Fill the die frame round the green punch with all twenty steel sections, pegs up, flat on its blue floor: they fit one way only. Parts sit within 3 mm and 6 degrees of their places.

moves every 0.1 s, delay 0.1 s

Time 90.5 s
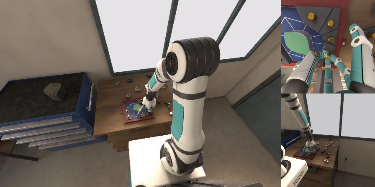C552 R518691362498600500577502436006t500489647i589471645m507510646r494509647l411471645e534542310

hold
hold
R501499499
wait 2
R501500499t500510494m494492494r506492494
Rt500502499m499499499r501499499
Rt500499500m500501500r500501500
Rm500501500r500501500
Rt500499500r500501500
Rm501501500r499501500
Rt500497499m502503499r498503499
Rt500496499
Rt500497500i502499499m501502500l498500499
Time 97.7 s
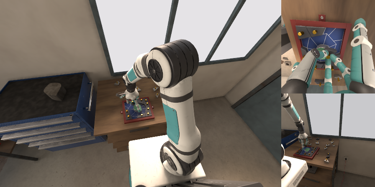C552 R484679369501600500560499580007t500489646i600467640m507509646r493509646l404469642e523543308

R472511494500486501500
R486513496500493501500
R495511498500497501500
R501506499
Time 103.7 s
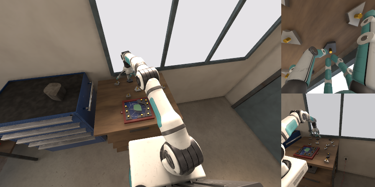C552 R475683448501599511503489599016t500484646i613464629m509513646r491513646l394466636e512595348

R502505506
R501503501
R501500499
hold
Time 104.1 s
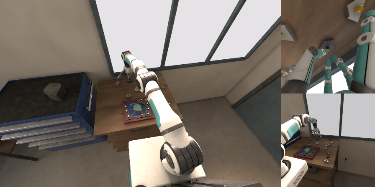C552 R475685451501599512501488599016t500484646i613464629m509513646r491513646l394466636e512603351

hold
hold
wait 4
R501506498500499501500t500498500m501502500r499501500
R502513498
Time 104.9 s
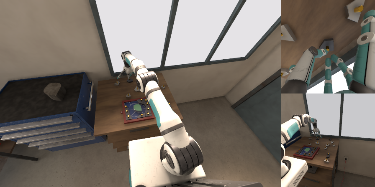C552 R475685451501599512501488599016t500484646i613464629m509513646r491513646l394466636e512603351

R502516498
R501514499
R501511499
R501506499
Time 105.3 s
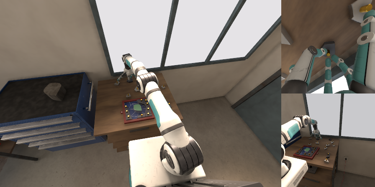C552 R475692451500599512500488599019t500482646i613464629m510514646r490514646l394466636e512606351

hold
hold
R502499498
hold
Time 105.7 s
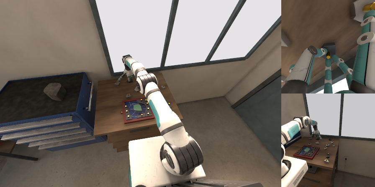C552 R475694451500599512500488599019t500482646i613464629m510514646r490514646l394466636e512607351

hold
R501499499t500501500m499499500r500499500l493497493
Rt500505500m497496500r502496500
hold
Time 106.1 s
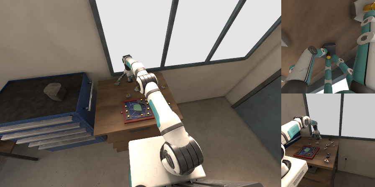C552 R475694451500599512500488599019t500483646i613464629m510514647r490514646l393465635e512607351

Rt500505500m497496500r503496500
Rt500505500m497496500r503496500
Rt500503500m500499500r503496500
Rt500503498m498497498r502498498l496499496
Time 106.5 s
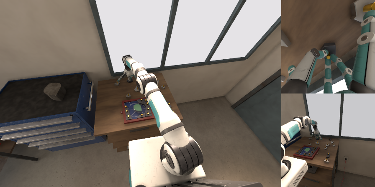C552 R475694451500599512500488599009t500488647i613464629m508511648r492510647l392465633e512607351

Rt500509494i496501503m494492494r505493494l498500498
Rt500515490i494502505m491488491r508489491l501501501
Rt500512493i494502505m493490493r507491494l504501503
Ri494502505l504501503
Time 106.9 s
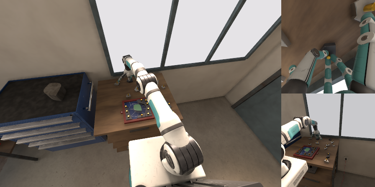C552 R475694451500599512500488599007t500489646i608465633m507510646r493509646l394466636e512607351

Rt500510494i494502505l503501503
R501496499t500511493i494502504m492491493l501500501
R501490499i494502504
R501481497t500512493i493502504m492490493r507491493l501500501
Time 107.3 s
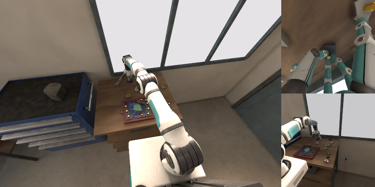C552 R475694451500599512500488599007t500489646i601467638m507510646r493509646l399467639e512607351

R501470491500502500500t500514491i493502504m491489492r508490492
R501463484500505500500t500515490i493502504m491487491r510489491
R501469473499509500500t500516490i493502504
R501480464499511500500
